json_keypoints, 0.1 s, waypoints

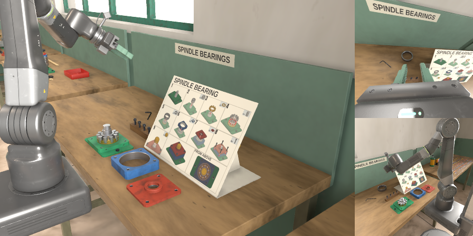R 488 241 332, 76 -19 -62, -3 -96 27, 36. Base. Camera -71 -929 576, 52 77 -37, 83 -56 -2
{"arm": {"points": [396.7, 264.1, 406.8, 488.6, 267.8, 324.9, 487.1, 214.2, 339.7]}, "base": [0.0, 0.0, 0.000]}

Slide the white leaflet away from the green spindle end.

{"arm": {"points": [446.8, 273.9, 381.6, 529.9, 225.7, 304.6, 503.3, 180.8, 324.1]}, "base": [0.0, -0.2, 0.000]}
